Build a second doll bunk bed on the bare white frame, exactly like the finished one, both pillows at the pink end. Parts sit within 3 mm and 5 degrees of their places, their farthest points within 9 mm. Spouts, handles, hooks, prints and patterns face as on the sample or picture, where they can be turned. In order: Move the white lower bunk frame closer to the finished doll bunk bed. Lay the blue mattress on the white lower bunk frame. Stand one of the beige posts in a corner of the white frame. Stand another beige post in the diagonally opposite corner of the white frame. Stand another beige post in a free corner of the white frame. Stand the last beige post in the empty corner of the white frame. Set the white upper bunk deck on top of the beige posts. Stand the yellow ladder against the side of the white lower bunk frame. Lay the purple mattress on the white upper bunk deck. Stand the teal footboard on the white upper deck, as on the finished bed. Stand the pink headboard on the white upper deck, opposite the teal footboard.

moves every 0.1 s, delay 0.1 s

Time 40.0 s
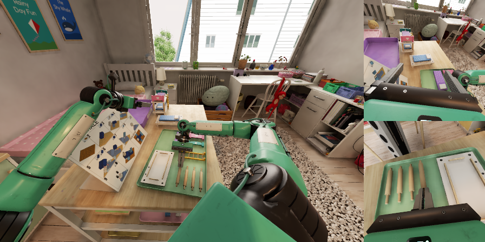C534 R494637349488572431401499517006e589587358 L447566391536547581591500459110e397584271 E455534

R491469520511497506500e501484504
R488466527516496508500
R485465533518495508500
R482468538519495508500
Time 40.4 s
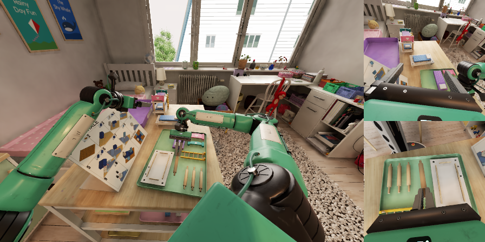C534 R490622360483584448401486509007e587582360 L447566391536547581591500459110e397584271 E455534

R480472542520494508500
R479474544521494508500
R478478546521494507500
R478481548521493506500
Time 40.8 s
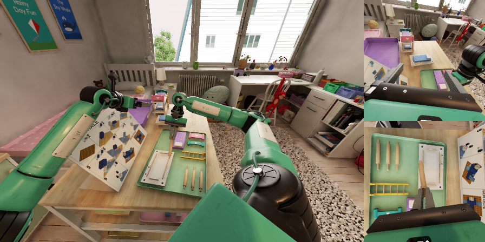C534 R481609378477594474404474494007e580581365 L447566391536547581591500459110e397584271 E455534

R477484549521493505500
R477487550522493505500
R476490551522493505500
R476492552522493504500
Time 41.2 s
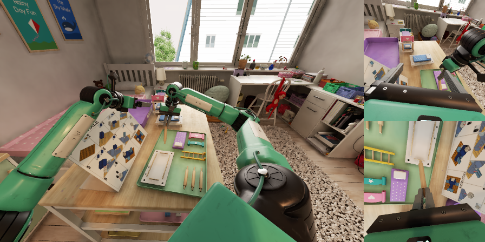C534 R470602402470595505408472473007e570582368 L447566391536547581591500459110e397584271 E455534

R476495553522494503500
R476498553523494503500
R475500553523493503500
R476502553523493502500
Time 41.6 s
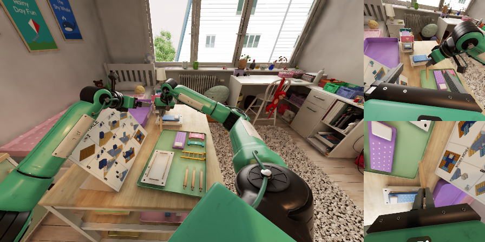C534 R461600421465589529412479458007e561582371 L447566391536547581591500459110e397584271 E455534

R476504552523494501500
R477506550523495500500
R480510544520496500500
R484512535515496500500
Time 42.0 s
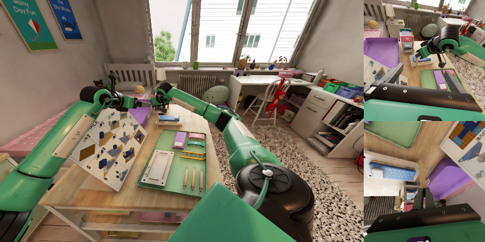C534 R450601443462575554416495447007e552584372 L447566391536547581591500459110e397584271 E455534

R490513522510497500500
R495511511505499500500
R498508504
hold
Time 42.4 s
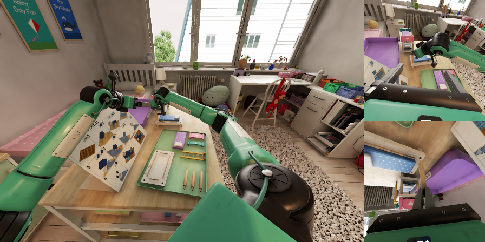C534 R448603448461571559416499445007e550586372 L447566391536547581591500459110e397584271 E455534

R500504501500500500500
hold
hold
R500502502
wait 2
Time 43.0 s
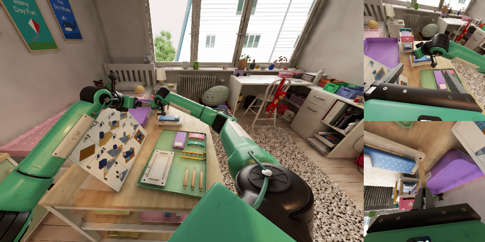C534 R448604448461571559416499445007e550586372 L447566391536547581591500459110e397584271 E455534

hold
R500503501
hold
R500505501500500501500
R500506500
R500508500
R500509501
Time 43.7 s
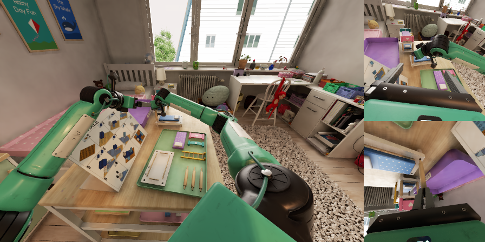C534 R448605447460570559416499445007e551586372 L447566391536547581591500459110e397584271 E455534

R500511502
R500512502500500500500
R500513501
R500514501
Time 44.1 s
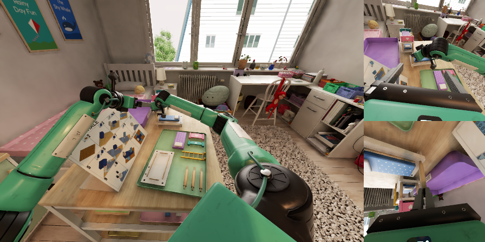C534 R448608447460569560416499445007e551588372 L447566391536547581591500459110e397584271 E455534

R500514502
R500513502
hold
hold
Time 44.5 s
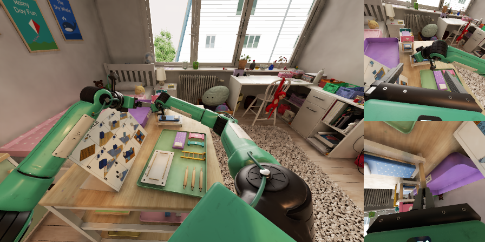C534 R448610447460569560416499445007e551588372 L447566391536547581591500459110e397584272 E455534

hold
R499509502
R499510502
R499511502
R499513502
R499514502
R500515502
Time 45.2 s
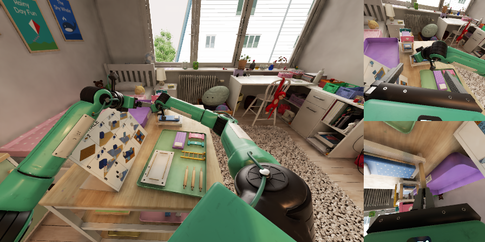C534 R448610448459568560416499445007e551589372 L447566391536547581591500459110e397584272 E455534

hold
hold
R500508502498500499500
R500504502499500499515
R500502502
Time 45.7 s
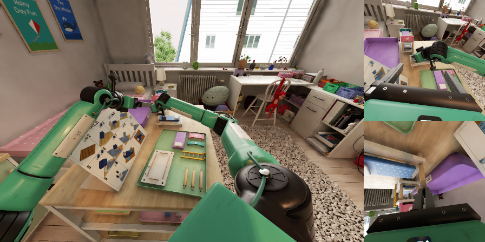C534 R449611447459569560416499445021e552589371 L447566391536547581591500459110e397584271 E455534

hold
hold
R500501501
hold
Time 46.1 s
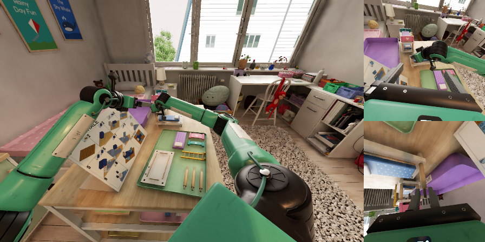C534 R449610447460569560416499445022e552588371 L447566391536547581591500459110e397584271 E455534

hold
hold
hold
R502499499
R504496496
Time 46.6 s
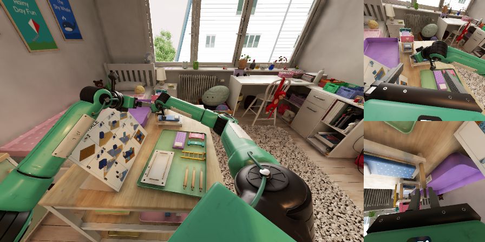C534 R449609446459569560417499445022e552588371 L447566391536547581591500459110e397584271 E455534

R508492490499500501500
R512491484496501501500
R518496475490502500500
R524503467485503500500
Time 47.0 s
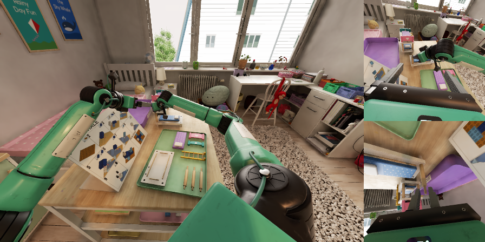C534 R454606439460572556416494446022e559586370 L447566391536547581591500459110e397584271 E455534

R528510460480505500500
R530514456476506499500
R531516454474506499500
R532516453473506498500
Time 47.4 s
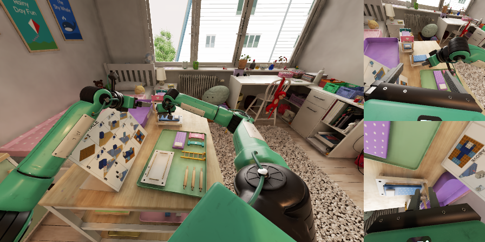C534 R468611418464589529411477460022e570584368 L447566391536547581591500459110e397584271 E455534

R532516453474507497500
R532516453474507497500
R532515453474507496500
R533515453474508495500
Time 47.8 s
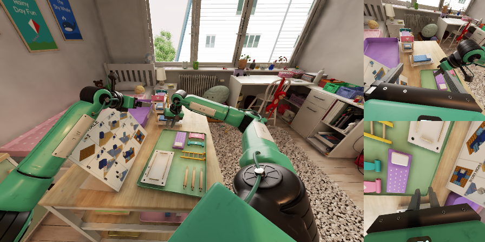C534 R480616399469595502407471476022e581581364 L447566391536547581591500459110e397584271 E455534

R532515453474508494500
R532515453475507493500
R532514453475507492500
R533514453475507492500
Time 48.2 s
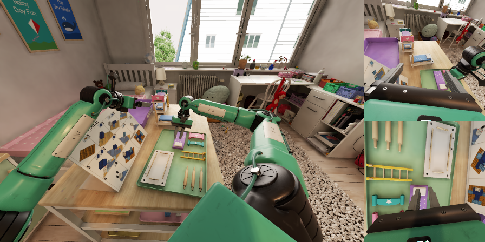C534 R494621379477593471403475497022e591577359 L447566391536547581591500459110e397584271 E455534

R533514453475507491500
R532514454476506491500
R530513456477506491500
R528511460479505491500
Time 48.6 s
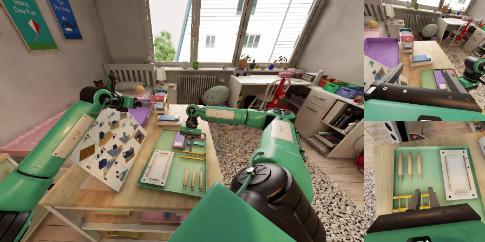C534 R507626358484580442401489513022e600571353 L446566391536547581591500459110e397584271 E455534

R521509470484504492500
R513507482490502495500
R507505492495501497500
hold
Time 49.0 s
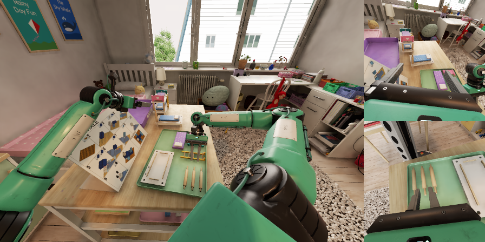C534 R514628349488571430401500517022e603569351 L446566391536547581591500459110e397584271 E455534

R500502501499500500500
hold
hold
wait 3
R500506500
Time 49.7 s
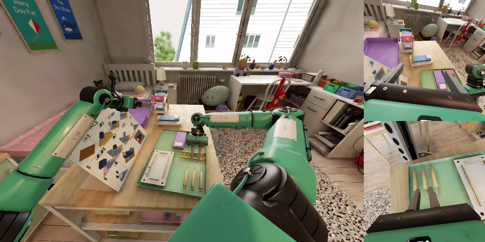C534 R514628349488570430401500517022e603569351 L446566391536547581591500459110e397584271 E455534

R499511498
R499517496
R499521496
R499522496500500501500
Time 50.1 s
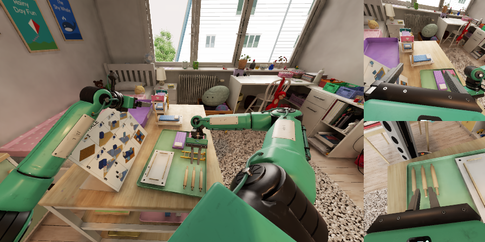C534 R513634347488570430401500517022e602571352 L446566391536547581591500459110e397584271 E455534

R499519497
R499514498
R500511499
R500507501
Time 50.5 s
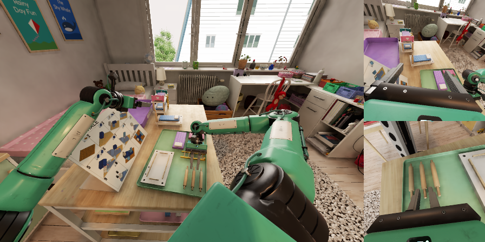C534 R513640345487570430401499517022e601573352 L446566391536547581591500459110e397584271 E455534

hold
R500502501
R500502501500500500478
hold
hold
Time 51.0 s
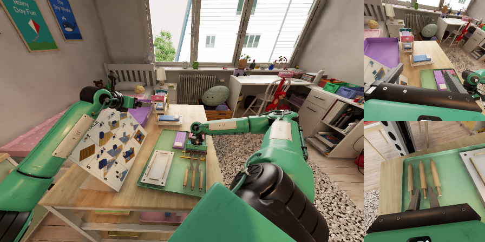C534 R513641345487570430401499517007e601573352 L446566391536547581591500459110e397584271 E455534

hold
hold
hold
R500498501
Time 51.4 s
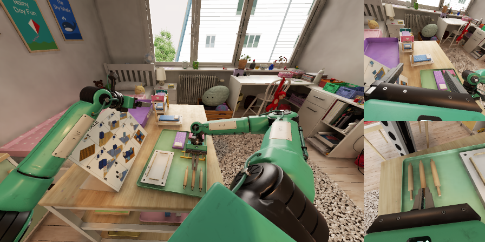C534 R513641345487570430401499517006e601573352 L446566391536547581591500459110e397584271 E455534

R500492502501500500500
R499483507503500500500
R497476514506499501500
R496470523511498502500
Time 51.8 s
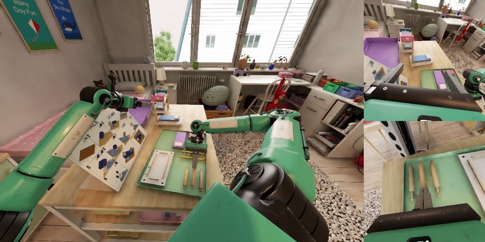C534 R513635347487573432401498517004e602570352 L446566391536547581591500459110e397584271 E455534

R495467531515498502500
R495468538517498503500
R494470543517498503500
R493473547518497502500
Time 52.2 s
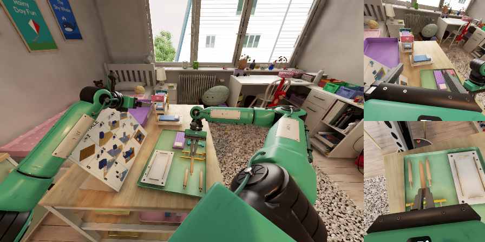C534 R510619363486587453401490512007e603567352 L446566391536547581591500459110e397584271 E455534

R492476549519497502500
R492479551519497502500
R492482552519497502500e488503509
R492485554520497501500
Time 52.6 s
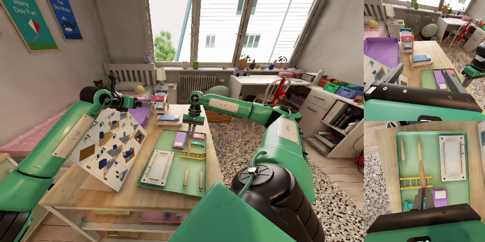C534 R507609384485596478401485504007e598570355 L446566391536547581591500459110e397584271 E455534

R492487555520497501500
R492490556520496501500
R491492558520496500500
R491494558520497500500
